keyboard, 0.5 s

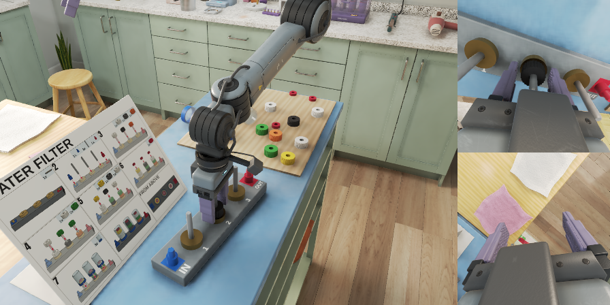R -470 286 1139, -44 88 -20, -42 0 91, 94. L -36 580 607, 0 100 0, 42 0 91, 54. Base. Camera 638, -1 58 82, 100 1 0

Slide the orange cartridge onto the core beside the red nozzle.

L> d2 r36 w4
